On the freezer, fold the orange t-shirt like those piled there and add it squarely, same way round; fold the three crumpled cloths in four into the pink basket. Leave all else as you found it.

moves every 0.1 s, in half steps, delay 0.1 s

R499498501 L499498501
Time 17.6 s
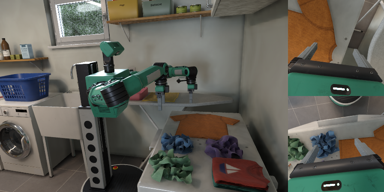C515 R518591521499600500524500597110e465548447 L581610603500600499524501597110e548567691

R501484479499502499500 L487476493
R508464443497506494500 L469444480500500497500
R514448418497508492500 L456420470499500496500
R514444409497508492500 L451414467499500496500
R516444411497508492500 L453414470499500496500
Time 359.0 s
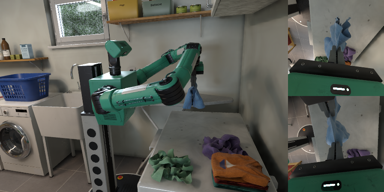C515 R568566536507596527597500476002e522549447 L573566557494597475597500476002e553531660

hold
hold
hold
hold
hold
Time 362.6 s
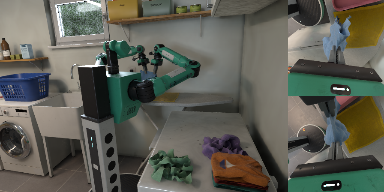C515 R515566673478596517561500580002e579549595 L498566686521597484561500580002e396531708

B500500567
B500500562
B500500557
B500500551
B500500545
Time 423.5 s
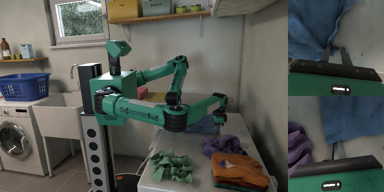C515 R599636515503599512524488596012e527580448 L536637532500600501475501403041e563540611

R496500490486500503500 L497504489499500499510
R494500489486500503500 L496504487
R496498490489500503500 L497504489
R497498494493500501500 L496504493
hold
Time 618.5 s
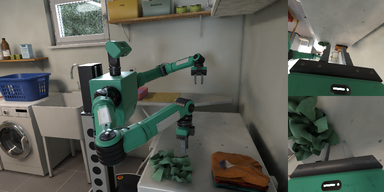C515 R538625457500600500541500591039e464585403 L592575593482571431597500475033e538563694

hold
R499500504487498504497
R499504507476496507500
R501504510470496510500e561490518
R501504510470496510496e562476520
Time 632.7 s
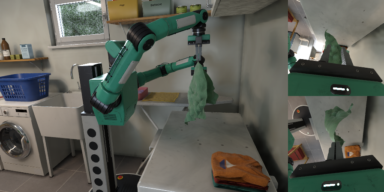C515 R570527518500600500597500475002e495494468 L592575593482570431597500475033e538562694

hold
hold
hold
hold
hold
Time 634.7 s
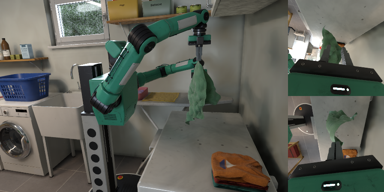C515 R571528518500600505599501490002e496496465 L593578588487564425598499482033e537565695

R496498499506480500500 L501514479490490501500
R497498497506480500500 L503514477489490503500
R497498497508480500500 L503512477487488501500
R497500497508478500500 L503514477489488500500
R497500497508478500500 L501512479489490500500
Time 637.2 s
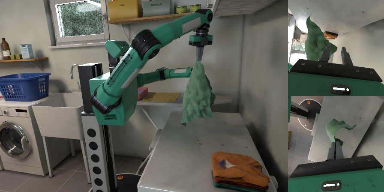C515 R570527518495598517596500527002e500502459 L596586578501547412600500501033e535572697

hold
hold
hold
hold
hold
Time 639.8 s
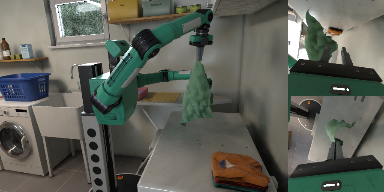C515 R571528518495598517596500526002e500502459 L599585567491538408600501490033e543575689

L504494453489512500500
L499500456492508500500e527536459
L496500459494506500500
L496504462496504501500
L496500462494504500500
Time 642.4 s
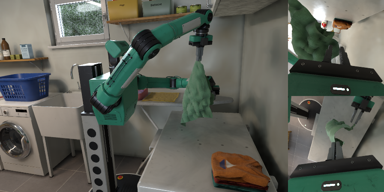C515 R570528518495598517596500527002e500502459 L597588538478526406597500477022e557588667

hold
L497498500500500500493
hold
hold
hold
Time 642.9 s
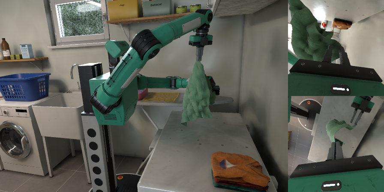C515 R570527518495598517596500527002e500502459 L597588538478526406597500477022e557588666

hold
hold
hold
hold
L499498499501500499494
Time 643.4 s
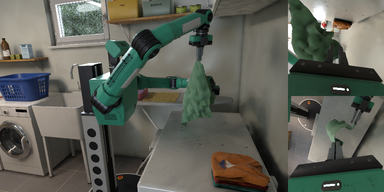C515 R570528518495598517596500527002e500502459 L597588538478526406597500477015e557588666

hold
L496496499
hold
L497498500500500500493
hold
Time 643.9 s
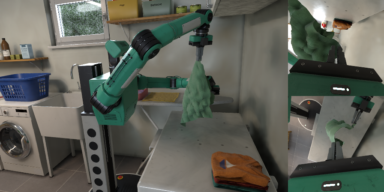C515 R570528518495598517596500527002e500502459 L597588538478526406597500477000e557587666

hold
hold
hold
hold
hold
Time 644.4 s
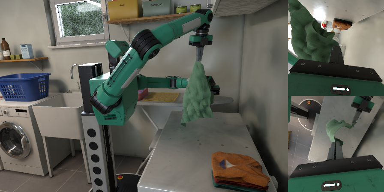C515 R570528518495598517596500527002e500502459 L597588538478526406597500477000e557587666

hold
L500494514
L503490528e493494516
L504488535e493494516
L504488533499500499521e492496517
L506490523
L508494511500500500538
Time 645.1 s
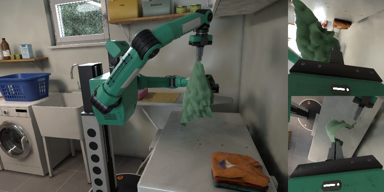C515 R570527518495598517596500527002e500502459 L598586544478526406597500477004e555586670

L511494506
L510496504
hold
L500498500
hold
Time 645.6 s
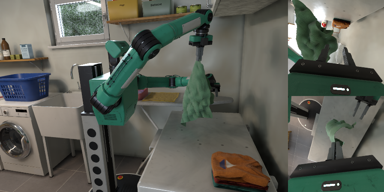C515 R570528518495598517596500527002e500502459 L601585546478526406597500477042e555586671

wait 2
L496502487
L494504475
L493506467
L493506467
L492506472
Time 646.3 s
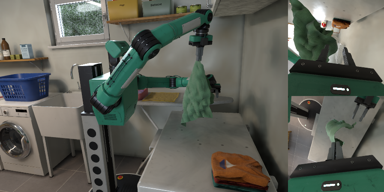C515 R570527518495598517596500527002e500502459 L600586542478526406597500477042e557587668

L490504476
L489504477e508498483
L490504479
L494500486
hold
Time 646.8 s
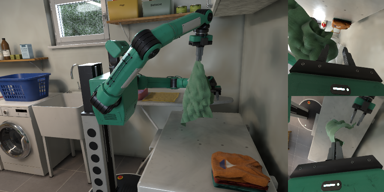C515 R570527518495598517596500527002e500502459 L599588536478526406597500477042e558587664

hold
L497498500500500500489
hold
L496498499
hold
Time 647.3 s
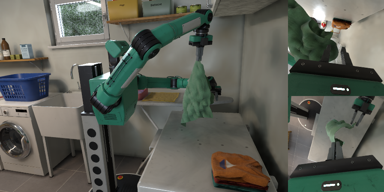C515 R570528518495598517596500527002e500502459 L599588535478526406597500477031e559587664

hold
L497498500500500500490
hold
L497498500500500500490
L494498500
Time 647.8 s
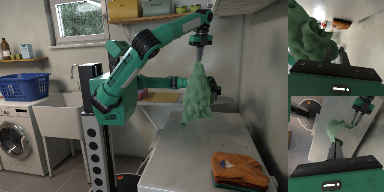C515 R570528518495598517596500527002e500502459 L598588535478526406597500477012e559587664

L494498500500500500489
hold
hold
hold
hold
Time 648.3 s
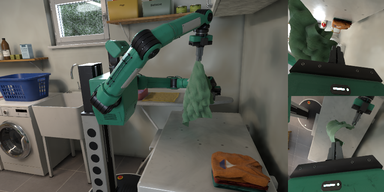C515 R570528518495598517596500527002e500502459 L598588536478526406597500477002e558587664

hold
hold
hold
hold
hold
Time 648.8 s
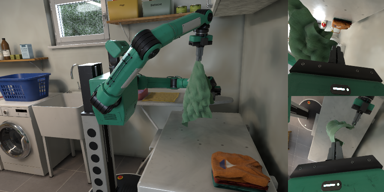C515 R570528518495598517596500527002e500502459 L598588536478526406597500477002e558587664

hold
hold
hold
hold
hold
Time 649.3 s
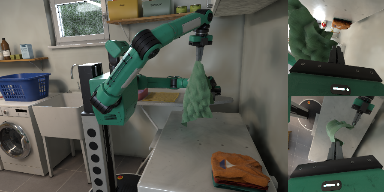C515 R570528518495598517596500527002e500502459 L598588536478526406597500477002e558587664

hold
hold
hold
hold
hold
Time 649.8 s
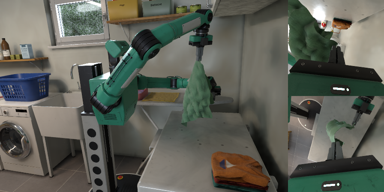C515 R570528518495598517596500527002e500502459 L598588535478526406597500477002e558587664

R503500494499492499500 L476502501506496506500
R508500489497486500500 L456506504510490513500
R510500484497484500500 L446508506513486516500
R511500483496484499500 L446508506513486518500e487466533
R511502483496484499500 L448508504513486518500
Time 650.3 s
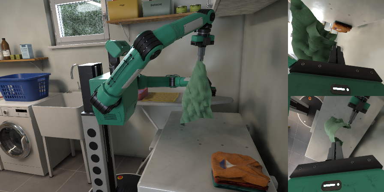C515 R573528516494599515594500535002e501503460 L590590536482530406598510485002e556584669

R511502483496484499500 L448506504514486517500
R513502484496484499500 L448502501514486517500
R513502484496482499500 L448496499514486517500
R511504486497482500500e511508508 L446492497513488518500e496446507
R511506483497484500500e514508511 L446492497513488518500
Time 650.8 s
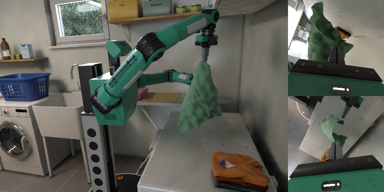C515 R577529512493599510587501549002e505505462 L577591537489539409596527500002e554573676

R511504483496484499500 L448492496514486517500
R511504483496484499500 L446490494514486517500
R510506484496484499500 L448484493513486518500
R510508484496484499500 L451482490513486518500
R513508484496484499500 L452480489514486517500e496422479
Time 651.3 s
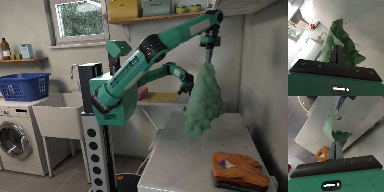C515 R580530508492600506579502561002e507506463 L563588536492548413590541515002e552557676

R513508484497484500500 L451480487514486517500e493416476
R511508483496484501500 L452478486511486517500e492424475
R511508483496484499500 L452478486513486518500e490428470
R511510486496484499500 L455474486513486518500e487428467
R510510484496484499500 L458470483514486517500
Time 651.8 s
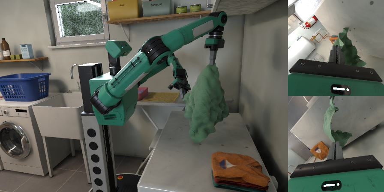C515 R584533504492600502570504572002e510509465 L552583533495557418580552531002e549536670

R510512484497484500500 L460468480514486517500
R511512483497484500500 L462468479513486518500
R513512484496482499500 L462468479511486517500
R511512486496482499500 L463468480511486517500
R511512486496484499500 L466464477513486518500
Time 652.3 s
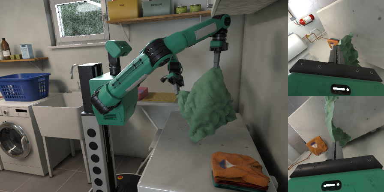C515 R588536500492600497558507581002e512511465 L542576528495565425566559547002e545518661

R511514486496484499500 L470462473513488518500
R513516484496484499500 L473460473513488516500e489464458
R513516484497484500500 L475460472513486516500e487462459
R510514484497484500500 L475458472513486518500e487466459
R511514486496484499500 L475460472513486518500e490474459
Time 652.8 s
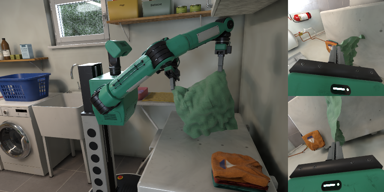C515 R592541496493600493546509588002e514513465 L535566521493573432550561561002e541507651

R511518486496484499500 L482460470511486517500e493478459
R511518486496484499500 L490458467511486517500e496480456
R511518486497484500500 L494456466513486518500e499484453
R513520484497484500500 L493456465514486517500e506494452
R511520486496482499500 L490456465513486516500e514504452
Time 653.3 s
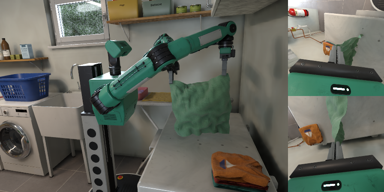C515 R596546493495599489533512594002e515516464 L532555513489579440531560574002e538500640

R510518487496484499500 L490460467510488516500e520510455
R507510493497490500500 L494474480506492511500e514508472
R501502499 Le507506487
hold
L497498503
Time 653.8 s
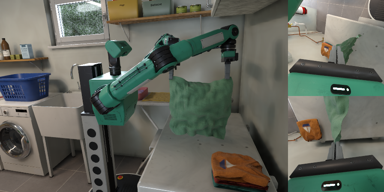C515 R598549490496599487524514596002e517518464 L531549507486582444520557579002e540501631

hold
hold
hold
L500500503
hold
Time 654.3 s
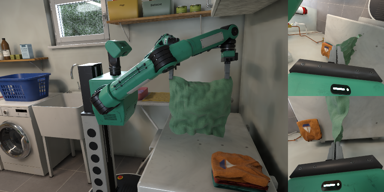C515 R598549490496599487525514596002e517518464 L531549507486582444520558579002e540501631

hold
hold
hold
hold
hold
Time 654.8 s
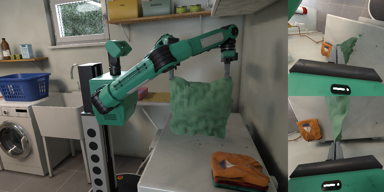C515 R598549490496599487525514596002e517518464 L531549508486582444520558579002e540501632

hold
hold
hold
hold
hold
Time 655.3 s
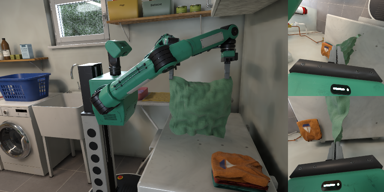C515 R598549490496599487525514596002e517518464 L531549508486582444520558579002e540501632

hold
hold
hold
hold
hold
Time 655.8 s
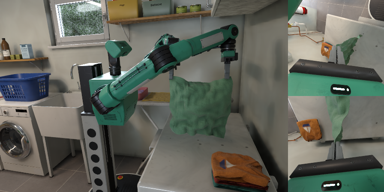C515 R598549490496599487525514596002e517518464 L531549508486582444520558579002e540501632

hold
hold
hold
hold
hold
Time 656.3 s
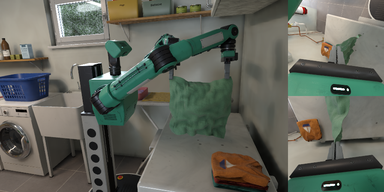C515 R598549490496599487525514596002e517518464 L531549508486582444520558579002e540501632

hold
R494506492 L490506493
R492514483 L483514486
R490518476 L479518479
R489518475 L479518479
R489518477 L479518482
R490520482 L480520483
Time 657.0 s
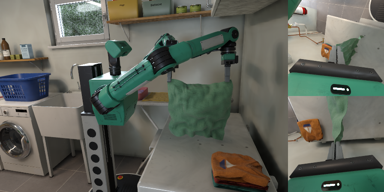C515 R597552486496599487525514596002e515519459 L528553504486582444520558579002e540500628

R494524492 L487524490
R497528500 L494530500497500500500
R500530506501500499500 L500530506494500500500
R500532508 L501532510494500503500e511512508
R501534521 L501534521496500501500e511512520
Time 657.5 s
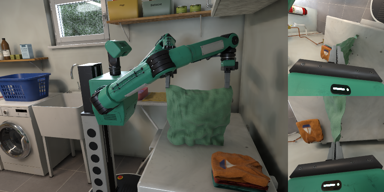C515 R596560483497599487525513596002e514522454 L525560501485581443520559578002e541501625

R506536534 L504538535496500501500e513518533
R507538544 L507538544496500501500e516522541
R508538545 L508540545496500501500
R510540547503500500500 L510540547496500501500
R508544548e524518527 L511544548
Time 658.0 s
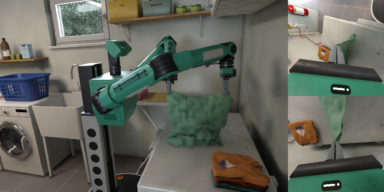C515 R598570491497599487525513596002e517525456 L527570510484578439520563575002e544505633

R510544549 L510544549497498500500
R508542551 L510544549497498500500
R508544551501498499500 L508544551497500500500
R511544551 L510546549499500501500e511532545
R511546551 L511548551499500501500e508532545
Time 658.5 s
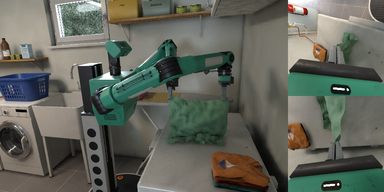C515 R601582504497599488525512596002e523530463 L530582522484576437519565574002e546512646

R511548551 L511550551497500500500e508536548
R510550552 L510550552496500501500e507540549
R510550552 L510550552e506542551
R510550552501500499500 L510550552497500500500e506546551
R510550552 L510550552e503548551
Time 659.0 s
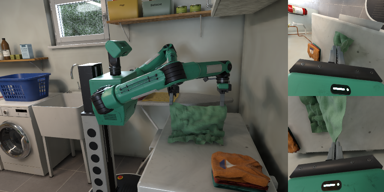C515 R605595518497599489524512596002e529536472 L534595536483574435519567572002e547520659

R510550552 L510550552499500501500e501550552
R510550552 L511550551497500503500
R510548552501500499500 L511552551
R511550551 L508552551497498500500
R510550549 L508550551
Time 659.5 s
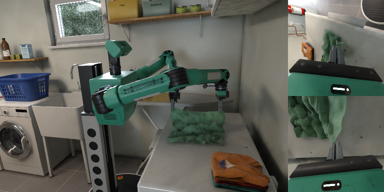C515 R608608532497599489525511596002e535544483 L538608550482572433518569570002e547534673

R508548551 L510548549497500500500e483578559
R508542548 L510544549e479578558
R510536547 L510538549e473570552
R508534545 L510534547e470562547
R507534547 L508534545e467554547
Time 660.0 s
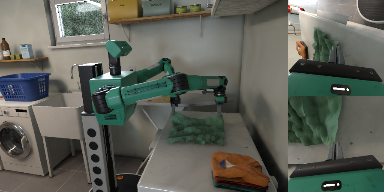C515 R612620545497599489525511596002e538554496 L541621563482570431518571568002e541550688

R508534548 L510534547
R508532545 L510534547
R507530538 L507530538
R504528530 L504528530
R504524524 L503526525
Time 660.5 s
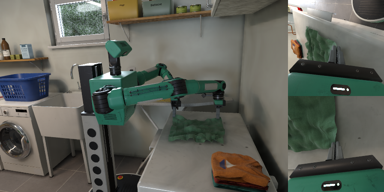C515 R615630557498599489525511596002e539563512 L544630575483570431518571568002e532561699

R503524523 L504524524
R499514516 L501514516
hold
hold
R497498494501500501500
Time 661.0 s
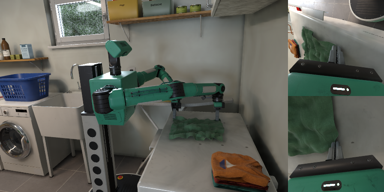C515 R616634563498599489525511596002e538568520 L545635581483570431518571568002e528565702

R497498497
hold
hold
hold
hold
hold
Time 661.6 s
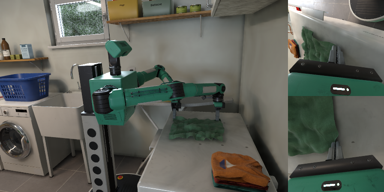C515 R616634562497599490525511596002e538569520 L545635580483571431518571568002e528565702

R496496496
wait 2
R496498499
hold
R496498499501500499510 L499500499501500501510
R496498499504500499506 L499500499501500501506
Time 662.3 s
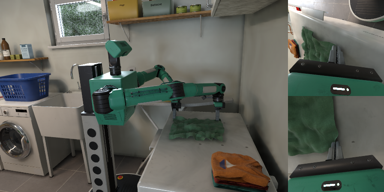C515 R616634562497599490525511596002e538569520 L545635580483571431518571568002e528565702

R497500500504500499500 L500504503
R499500501504500499505 L500502503500500500506
R497500506507500499500 L501500507
R500498508511500497500 L503498514
R501498516516500496506 L504502521
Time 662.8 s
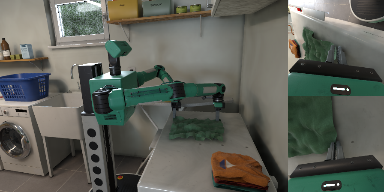C515 R616635562498600494525506597005e538568517 L545634580482570431518571568010e528565702

R503498517517500494500 L504500521
R501492516517500494503 L504494521
R501484516517500497500 L506484520
R500476514517500497500 L504476518501498499503
R500474514517500494500 L501474516
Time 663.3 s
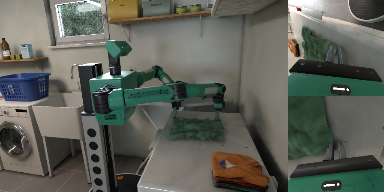C515 R617634567502600508525492597012e539567511 L547633586482570431517571568011e523566706

R497464500513500496508 L500466503508500497506
R494450480 L499452482520502494500
R492438463500500500506 L497442463527502493506
R490434456497500500500 L496440456531500492500
R487434459496500501507e494456475 L494438458531500492507e564422434
